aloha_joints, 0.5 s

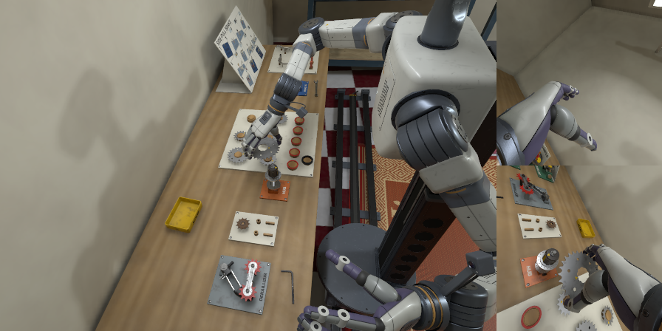R joints 69 38 -89 121 45 -63 48, 450 -29 136, -3 -2 -100, 74 67 -4, 96, tips 15 -1 124, 21 120 114, 3 123 113, -13 121 112, -28 115 94. L joints -44 13 81 135 114 -22 29, 257 538 448, 95 -30 14, -24 -91 -35, 96, tips 15 12 123, 21 -106 124, 4 -106 125, -13 -107 122, -28 -104 102. Torso joints 779. Base. Camera 287 715 890, 21 -64 -74, -97 -21 -9
[-0.761, 0.219, 1.413, 2.351, 1.987, -0.392, 0.512, 1.00, 0.015, 0.012, 0.123, 0.021, -0.106, 0.124, 0.004, -0.106, 0.125, -0.013, -0.107, 0.122, -0.028, -0.104, 0.102, 1.212, 0.667, -1.559, 2.111, 0.791, -1.094, 0.830, 1.00, 0.015, -0.001, 0.124, 0.021, 0.120, 0.114, 0.003, 0.123, 0.113, -0.013, 0.121, 0.112, -0.028, 0.115, 0.094, 0.779, 0.000, 0.000, 0.000]

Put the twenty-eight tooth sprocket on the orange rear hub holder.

[-0.760, 0.220, 1.413, 2.349, 1.989, -0.394, 0.510, 1.00, 0.015, 0.012, 0.123, 0.021, -0.106, 0.124, 0.004, -0.106, 0.125, -0.013, -0.107, 0.122, -0.028, -0.104, 0.102, 1.195, 0.560, -1.567, 2.133, 0.720, -1.191, 0.918, 0.97, 0.015, 0.011, 0.125, 0.021, 0.113, 0.117, 0.004, 0.120, 0.113, -0.013, 0.120, 0.113, -0.028, 0.117, 0.093, 0.779, 0.000, 0.000, 0.000]
